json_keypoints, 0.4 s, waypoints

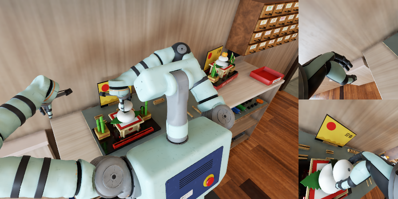R 460 -3 995, -1 -2 -100, 72 -70 0, 64, tips 13 3 105, 17 79 106, 4 80 106. L 498 331 1054, 0 0 -100, -94 -34 0, 22, tips 13 -22 105, 20 -57 105, 5 -57 105. Base. Camera -175 295 1584, 64 -45 -62, -54 -84 5
{"right": {"points": [461.6, -1.0, 1114.5, 430.0, 26.4, 994.5, 490.1, -32.3, 994.7], "thumb": [12.9, 2.9, 104.9], "index": [17.2, 78.7, 105.9], "middle": [3.8, 80.3, 105.5]}, "left": {"points": [497.9, 330.5, 1174.3, 478.2, 323.6, 1054.2, 517.8, 338.1, 1054.3], "thumb": [12.8, -21.9, 104.6], "index": [20.2, -56.6, 105.1], "middle": [5.3, -56.6, 104.9]}, "base": [0.0, 0.0, 0.000]}

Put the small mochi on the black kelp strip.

{"right": {"points": [460.9, -0.9, 1089.4, 434.7, 21.5, 969.4, 484.2, -26.8, 969.5], "thumb": [12.0, 13.9, 104.9], "index": [17.5, 70.8, 106.8], "middle": [3.4, 76.4, 105.5]}, "left": {"points": [498.1, 330.4, 1174.3, 478.5, 323.5, 1054.2, 517.8, 337.8, 1054.3], "thumb": [12.9, -22.0, 104.6], "index": [20.2, -56.7, 105.1], "middle": [5.3, -56.7, 104.8]}, "base": [0.0, 0.2, 0.000]}
